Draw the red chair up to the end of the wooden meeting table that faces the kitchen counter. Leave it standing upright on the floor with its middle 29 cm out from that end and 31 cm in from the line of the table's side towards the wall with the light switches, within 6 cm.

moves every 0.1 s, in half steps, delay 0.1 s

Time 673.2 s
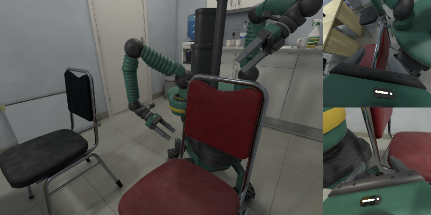C523 R511618440577554467467489406085e467503456 L575522410431572504559552562085e625468485

R502496501 L502496501499500502500
hold
R506498500 L499502502
R524506491 L488518498
R542514481 L474536495
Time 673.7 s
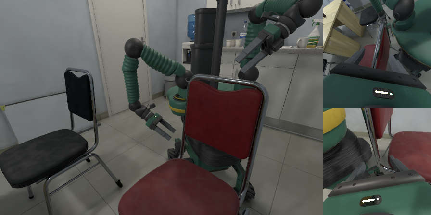C523 R513618440577554467467489406085e466504456 L574523410430572504558553562085e625468485

R555520474 L465548492
R560522474 L463550492
R554520476 L467546493
R546516482 L472538495
R536512487 L480528495
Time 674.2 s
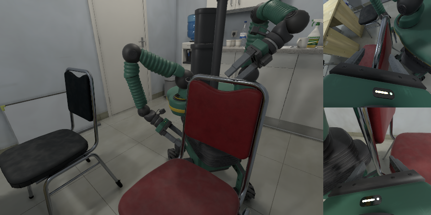C523 R527624433577554467467489406085e463510453 L564536408431572504558553562085e626469480

R524506491 L486518497
R512502496 L494508500
hold
hold
R499496502500500500460 L501496503500498500460
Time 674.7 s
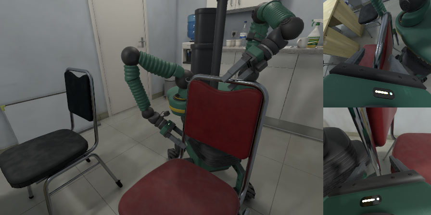C523 R530626432577554467467489406085e463512452 L562539407430572504558553562085e626469478

R501496503500500500460 L501496503500500500460
R502498501500500500460 L501498503500500500460
R500498500500500500460 L502498501500500500460
R500498500500500500460 L502498501500500500460
R499498502500500500462 L502496501500500500464
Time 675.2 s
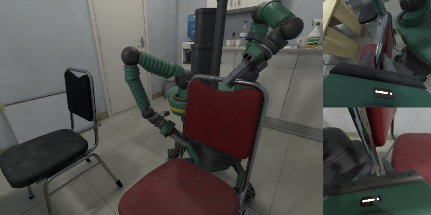C523 R530626432577554467468489406025e463512452 L563539407431572504558552562023e626469478

hold
R501496498
hold
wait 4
R491496490495498503500 L491494495
R480496485 L482494490
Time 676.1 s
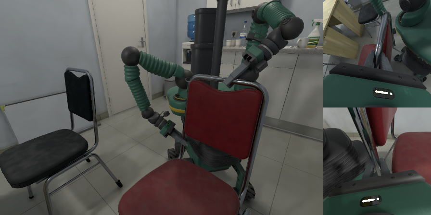C523 R530626432578554468467491406022e463512451 L562539407431572504558552562022e626469478

R467498474495498503500 L468496481499496502500
R455500466495496503500 L460498474
R446500459 L452498467500496500500e507508460
R446496459495496503500 L448496466500496500500
R444496460 L446494465
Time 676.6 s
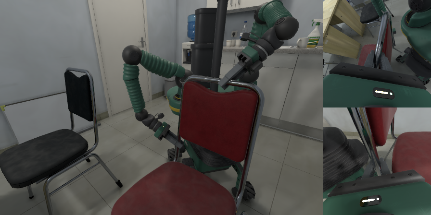C523 R520626425579554471470491405022e466511445 L553539402431572502557552564022e627470470

R444496460495498503500 L446494465497498501500
R444498460495498503500 L445494464497498501500
R444498460495498503500 L445494464497498501500
R446496461495498503500 L446494465497498503500
R446496461495498503500 L446494467497496503500
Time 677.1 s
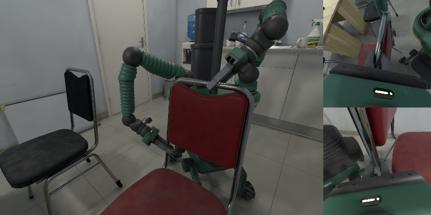C523 R505626415580554473474492404022e466513440 L540539393431573500555551566022e625474458

R444496460494498504500 L446494467
R444496460495498503500 L446494465497498501500
R446496461495498503500 L446494465497498503500
R445498462495498503500 L446494467497498503500
R445496462495498503500 L446494467497498503500
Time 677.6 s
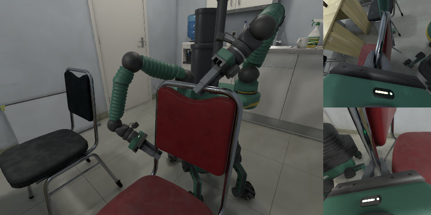C523 R492626406581554476477491403022e466517437 L527539385431573498552552568022e620479449

R445496462494498504500 L446494467497498503500
R453496465494498504500 L451494469
R460496469495498503500 L458494473497500503500
R470496477495498503500 L468494481497500503500
R480496485 L477494486
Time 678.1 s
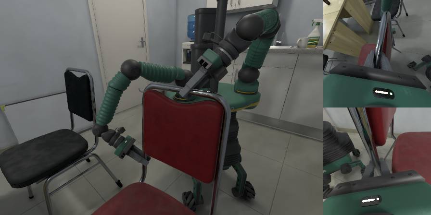C523 R479626397581554478479491403022e464525434 L515539377432573496550551569022e611487441

R490498492
hold
R500496500
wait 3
B500499500
B501498499
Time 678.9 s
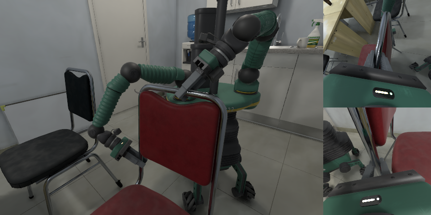C523 R477626395581554478479491403022e464527433 L512539375431572495550552569022e609488439

B502498499
B503497499
B503496498
B503495498
L494498498498502499500 B503494498
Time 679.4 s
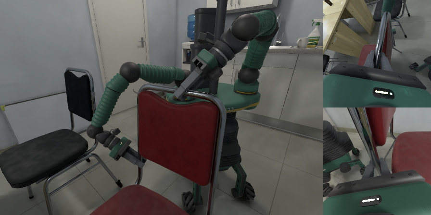C523 R475625394581554478479491403022e462527432 L510539374431572495549552569022e607488437

B504493497
B505493496
B506492496
B506491497
L496496501 B506491496
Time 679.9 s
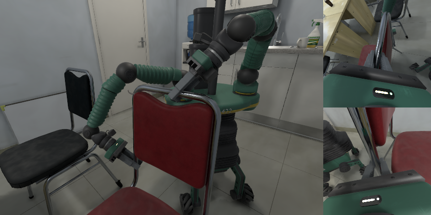C523 R471626391580555477478491403022e459527430 L506539371430572495550553569022e604488434

B506491496
B507490495
B507489495
B508488495
B508488495
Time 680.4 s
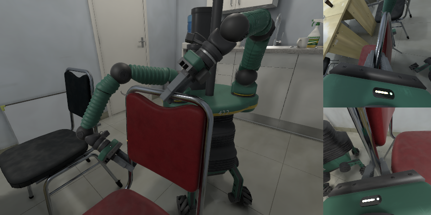C523 R464625388580555476476491403022e452527427 L499539368430572496550553569022e597488428

B508488495
B508487495
B509487494
B509487494
B509486494
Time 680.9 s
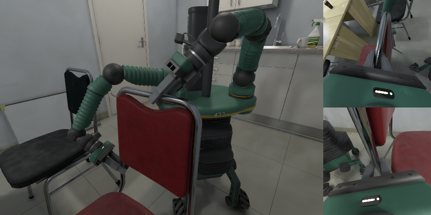C523 R455625385579555474475491404022e444527424 L490539364430572498552552568022e589488422

B509486494
B509486494
B509486494
B510486494
B510486494
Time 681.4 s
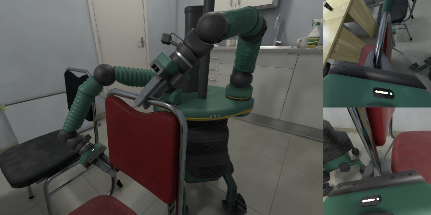C523 R446625381579555472472491404022e436527420 L480539359430572499553552566022e581488415

B509486494
B509486494
B509486494
B509486494
B509487494
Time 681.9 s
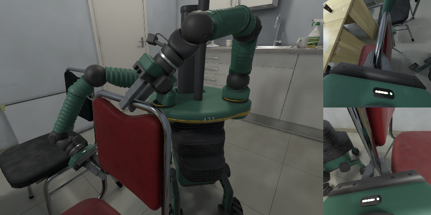C523 R437625378578555470470491405022e428527417 L470539355430572501555552565022e572488409

B509487494
B509487495
B508487495
B508488495
B508489495
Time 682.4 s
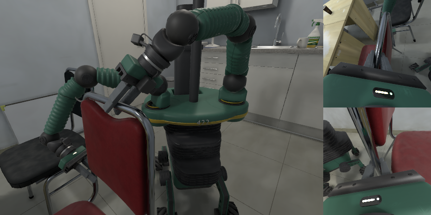C523 R428625375577555469468491406022e420527414 L461539351430572503556552564022e564488403

B507489495
B507489495
B507490496
B506491496
B506491496
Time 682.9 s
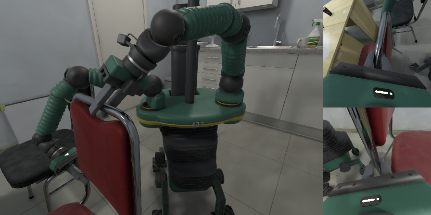C523 R421625372577555467466491406022e414527412 L454539348430572504558552563022e558488399

B505492497
B505493497
B504494497
B504494497
B503495498
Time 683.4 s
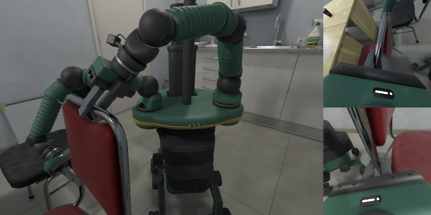C523 R416625371576555466465491407022e409527411 L448539347430572505558552562022e554488396

B503496498
B503496499
B502497499
hold
B500499499
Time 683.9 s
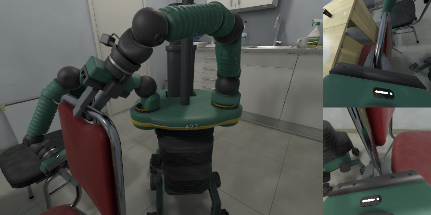C523 R413625370576555466465491407022e407527410 L446539346431572505559552562022e552488394

hold
hold
hold
R499498502500500500500 L499498502500500500500
hold
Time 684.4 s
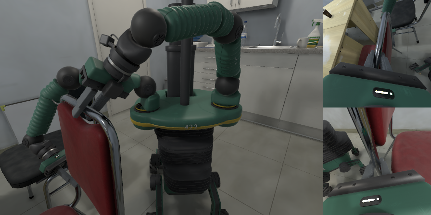C523 R413626370576555466464491407022e407527411 L446539346430572505559552562022e551488394

hold
hold
hold
L502498501500500500500
hold
hold
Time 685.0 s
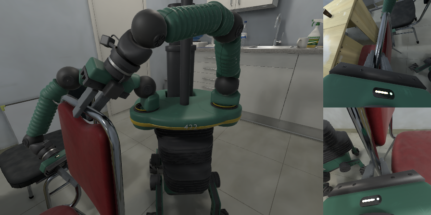C523 R413626371576555466465491407022e407527411 L446539346430572505558552562022e552487395

hold
R500496500500500500540 L500496500500500500540
R500496500500500500540 L500496500500500500540
R500496500500500500540 L500496500500500500538
R501496498500500500540 L504498501
R501496498500500500540
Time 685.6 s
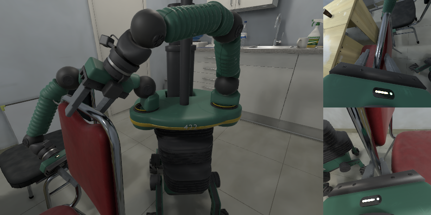C523 R413626371576555466465491407022e407527411 L445539346430572505558552562062e552487394

R501496498500500500540
R500496500500500500535
R501496503
hold
hold
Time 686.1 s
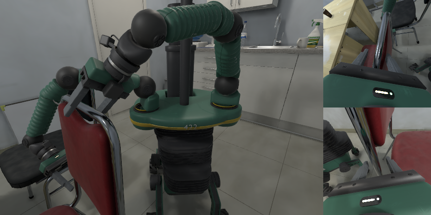C523 R413626370576555466464491407062e407527411 L446539346430572505558552562062e552487395

R499496502500500500523 L502496501500500500523
R485488508 L511482504
R465478516 L523464506
R446464524 L539444511
R431452529500500500525 L548432514500502500525
